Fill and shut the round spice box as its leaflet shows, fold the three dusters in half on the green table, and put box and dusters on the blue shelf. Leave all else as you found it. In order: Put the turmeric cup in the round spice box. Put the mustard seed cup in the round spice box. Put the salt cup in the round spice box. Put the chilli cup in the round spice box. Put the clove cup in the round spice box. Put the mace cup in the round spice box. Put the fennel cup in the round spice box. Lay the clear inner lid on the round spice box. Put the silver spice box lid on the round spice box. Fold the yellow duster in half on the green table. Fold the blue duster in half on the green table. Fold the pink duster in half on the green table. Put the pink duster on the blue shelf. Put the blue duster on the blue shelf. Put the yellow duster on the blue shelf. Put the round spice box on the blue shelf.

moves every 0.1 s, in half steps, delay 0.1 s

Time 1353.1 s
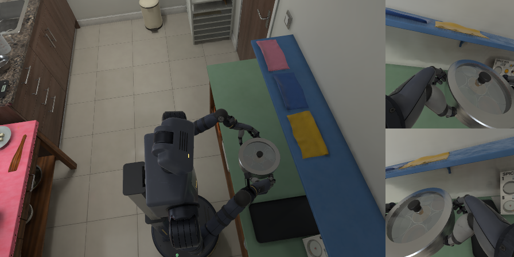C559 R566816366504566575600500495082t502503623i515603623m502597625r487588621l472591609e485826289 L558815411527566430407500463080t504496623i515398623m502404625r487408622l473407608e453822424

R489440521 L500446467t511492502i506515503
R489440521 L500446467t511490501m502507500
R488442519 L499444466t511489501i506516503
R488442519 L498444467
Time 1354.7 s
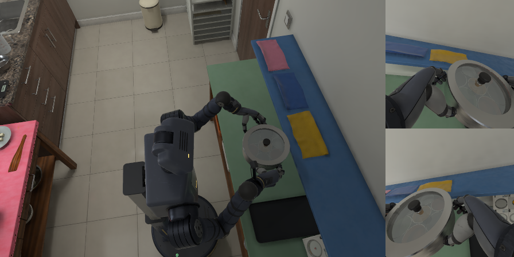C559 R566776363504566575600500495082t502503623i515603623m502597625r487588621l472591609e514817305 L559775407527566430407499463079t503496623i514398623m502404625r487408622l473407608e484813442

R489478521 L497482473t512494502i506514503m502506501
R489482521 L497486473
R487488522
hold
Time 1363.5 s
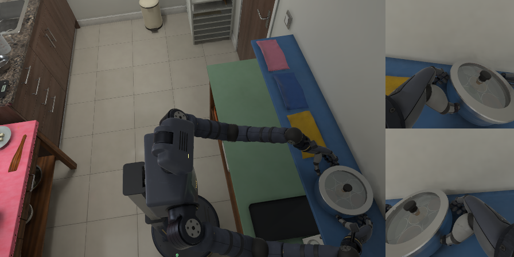C559 R642781307501565576600500499073t512504625i521592626m504590625r487588621l472591609e547788277 L630778357526565428406500466066t515490625i520407625m504411626r487411622l473410609e532790415

R504486483t502496500i500500499m500502500 L496488517i501499500e501488528
R502486485t501494499i500501499 L499486514t500506499e501486526
L498490507
Lm500499500
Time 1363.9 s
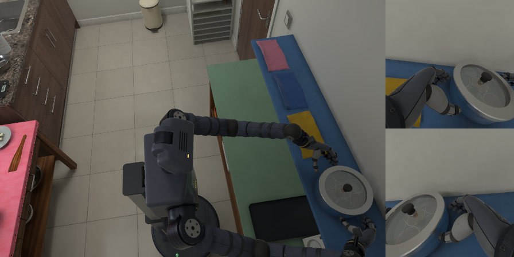C559 R643778304501564576600500499074t515503625i521592625m504592625r487592621l472594608e548786275 L629776361525564428406500467074t515498625i521408626m504409626r487407622l473409609e532788419

hold
hold
R499496499 L500496503
R499488496 L497490505e502490514
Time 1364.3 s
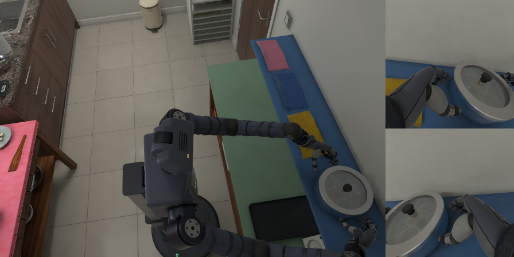C559 R643778303501564576600500499075t515502624i521592625m504592625r487592621l472594608e548786275 L629776361525564428406500467075t515499624i521408626m504408626r487407622l473409609e532788419

R498478491 L494482511e503482527
R496470490r500501500l500501500 L489476515e503482527
R489462488t500498500i500502500m500502500r500503500l500502499 L482468513t500502501i500498500m500498500r500498500l499495498e500486521
R481458485t500499500i500501500m500501500r500501500l500501500 L475462511t500500501i500499500m500499500r500499500l499497499
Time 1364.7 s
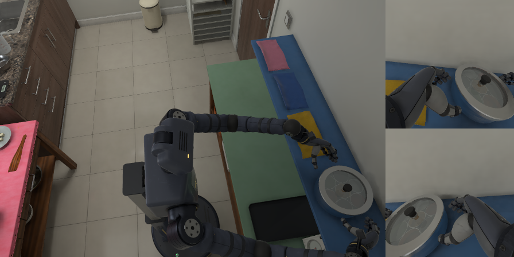C559 R642772301501564576600500498076t515501624i521593625m504593625r487593621l473594608e549783274 L627771363525564428406500467076t515499624i521408626m504408626r487407622l473409608e532784425

R473458484t500495500i500505500m500505500r500505500l500505498 L468460507t500504500i500495500m500495500r500495500l499494497
R467460487t500498500i500501500m500501500r500501500l500502499 L463464501t500502500i500498500m500497500r500498500l499496498
R459466491t500494500i500506500m500506500r500506500l500505498 L459470499t500507500i500494500m500494500r500494500l499493497
R454472493t500498500i500503500m500501500r500501500l500501500 L456476502t500503500i500498500m500498500r500498500l499495498
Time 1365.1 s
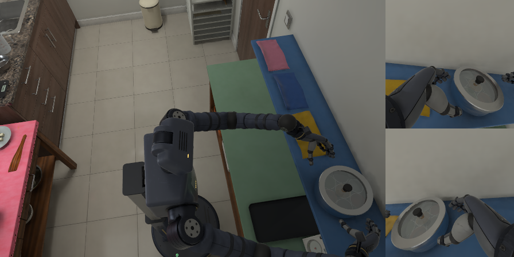C559 R635763298502564576600499498085t515497624i521597625m504596626r487597621l473597606e549784271 L619763364526564428406500467086t515504625i521403626m504403626r487403622l473405607e532783427

R451482496t500494500i500506500m500507500r500506500l499505497 L453484507t500506499i500494499m500494499r500494500l500493497
R448488499t500497500i500502500m500502500r500502500l500501500 L451490509t500502500i500497500m500497500r500497500
R446496500t500494499i500505499m500508500r501506500l499506497 L450496510t500506499i500494499m500493500r500493500l500495497
R445498501t500496499i500504499r500505500 L450498510
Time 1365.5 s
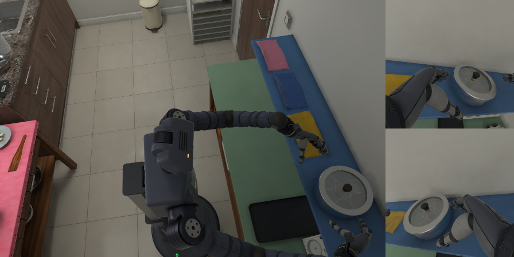C559 R624761298502564576600499498096t515491624i521602625m504602626r487602621l472601604e545789270 L609761366526564428406500467096t515509624i521396625m504397626r487396622l473399604e528786431

R446500500r500505500 L450498513
R448500501 L450500513
R446500503 L450500513
R445500501 L451500511
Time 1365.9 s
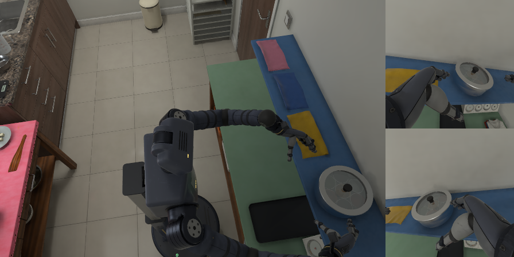C559 R612761298502564576600499498096t515488623i521606624m504607626r487607621l472604602e540795269 L598761368526564428406500466096t515512623i521396625m504394626r487393622l473399604e524789436

R446500500e474520475 L451500511
R446500500e471516459 L451502511
R446500500e468514456 L451500511e479504527
R446500500e467512457 L450498510
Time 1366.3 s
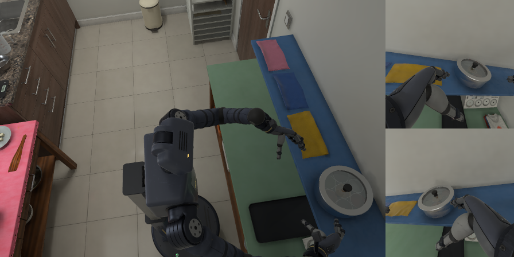C559 R600761298502565576600499498096t515488623i521606624m504607626r487607621l472604602e534799262 L587761371526564428406500466096t515512623i521396625m504394626r487393622l473399604e519791441

R450500502e467508457 L454500512
R459498502e472506466 L461500511
R469498501e480504478 L470500508
R477500499e485502481 L478500506
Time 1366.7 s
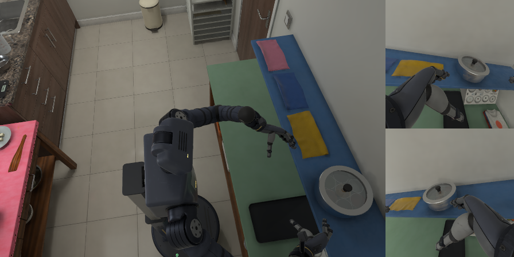C559 R591760299502565576600499498096t515488623i521606624m504607626r487607621l472604602e528801255 L578760373526564428406500467096t515512623i521396625m504394626r487393622l473399604e515792444

R486502499e489500485 L489502502
hold
L500500500
hold
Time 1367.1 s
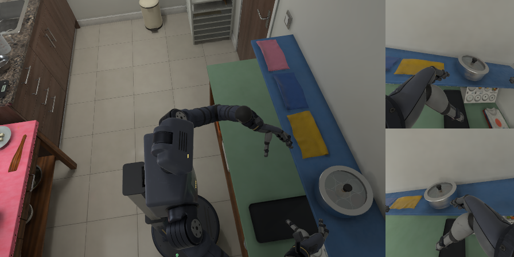C559 R589761298502564576600500498096t515488623i521606624m504607626r487607621l472604602e526801253 L577761373525564428406500467096t515512623i521396625m504394626r487393622l473399604e515792445

hold
hold
hold
hold
